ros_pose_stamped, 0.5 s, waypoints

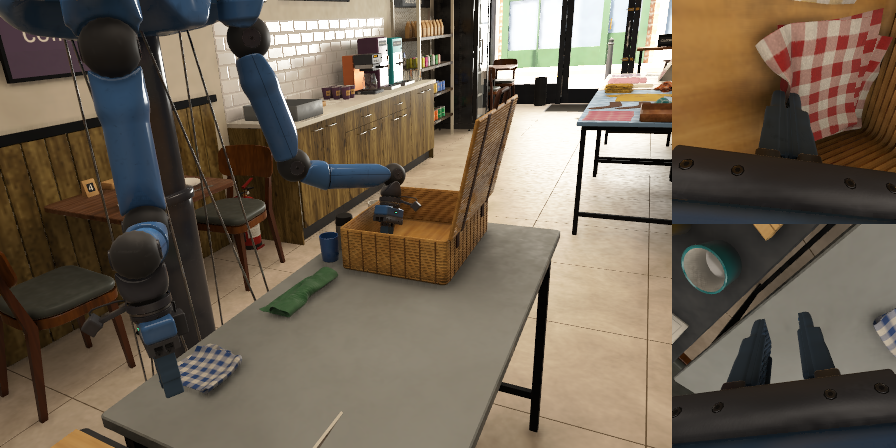R 378 -467 937, 13 -5 -99, -85 50 -14, 29. L 357 405 828, 3 -43 -90, -19 -89 42, 2. Base. Camera 997 -924 1451, -49 80 -34, 87 50 -7
right_pose: {position: {x: 0.3784, y: -0.4675, z: 0.9372}, orientation: {x: -0.496, y: 0.866, z: -0.054, w: 0.047}}
right_gripper: {position: 0.0288}
left_pose: {position: {x: 0.3575, y: 0.4054, z: 0.8276}, orientation: {x: 0.971, y: -0.088, z: 0.035, w: 0.220}}
left_gripper: {position: 0.0022}
base: {forward: 0.0000, left: 0.0000, turn_left: 0.000}

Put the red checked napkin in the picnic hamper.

right_pose: {position: {x: 0.3786, y: -0.4675, z: 0.9371}, orientation: {x: -0.497, y: 0.865, z: -0.054, w: 0.048}}
left_pose: {position: {x: 0.3572, y: 0.3986, z: 0.8264}, orientation: {x: 0.970, y: -0.087, z: 0.035, w: 0.222}}
left_gripper: {position: 0.0002}
base: {forward: 0.0000, left: -0.0004, turn_left: 0.000}
